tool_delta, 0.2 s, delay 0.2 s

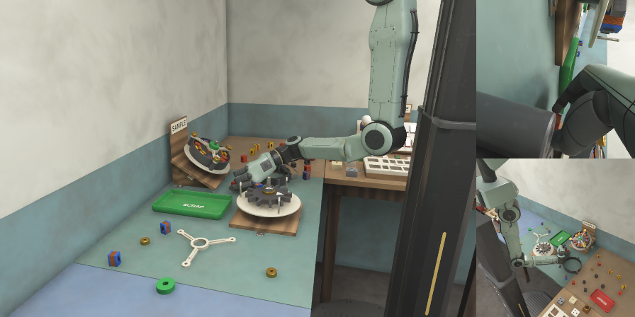R -9 489 1148, -78 52 36, -43 -1 -90, 18, tips 19 29 149, 20 83 150, 8 51 84, -13 48 76. Base. Camera 512, 0 32 95, 100 0 0

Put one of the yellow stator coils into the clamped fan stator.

R491500471500500500501t500500500i500500500m500501505r500500503
